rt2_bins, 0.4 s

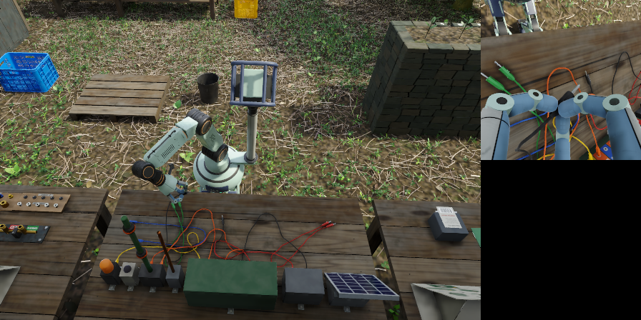R 391 -108 159, -15 51 -85, 69 67 28, 6, tips 0 -13 132, 5 3 126, -10 9 133. Base. Camera 1263 189 1359, -67 -2 -74, -3 100 0

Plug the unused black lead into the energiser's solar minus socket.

0 153 126 150 175 141 62 255 128 128 127 127 128 128 129 128 128 128 128 128
